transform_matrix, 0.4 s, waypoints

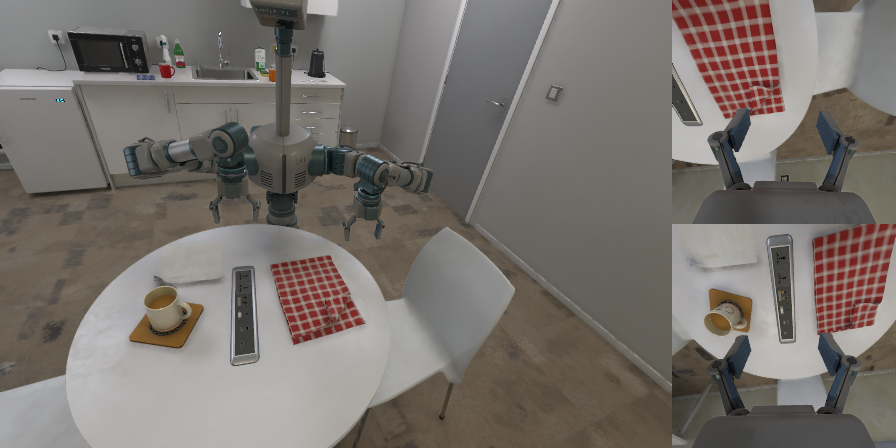R 513 -141 1058, 0 0 -100, -1 100 0, 85. L 517 213 987, 0 1 -100, -2 100 1, 84. Base. Camera 1241 -56 1562, -79 20 -57, 18 98 10
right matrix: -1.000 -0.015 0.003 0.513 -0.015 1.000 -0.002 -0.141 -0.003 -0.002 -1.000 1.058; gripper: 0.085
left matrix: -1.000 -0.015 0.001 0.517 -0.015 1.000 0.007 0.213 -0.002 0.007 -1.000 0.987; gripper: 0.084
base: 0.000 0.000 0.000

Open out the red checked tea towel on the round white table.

right matrix: -0.996 -0.089 0.033 0.558 -0.088 0.996 0.003 -0.148 -0.033 0.000 -0.999 0.994; gripper: 0.067
left matrix: -0.996 -0.087 0.027 0.572 -0.087 0.996 0.006 0.140 -0.028 0.004 -1.000 0.915; gripper: 0.067
